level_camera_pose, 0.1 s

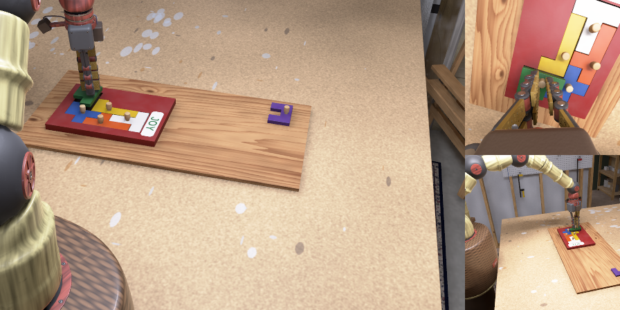R -298 791 1285, 4 100 5, 15 4 -99, 11. Base. Camera 864, 4 61 79, 100 -6 0
R426698571504600505515504401011 B500500500

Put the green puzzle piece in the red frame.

R425698571504600505516505401000
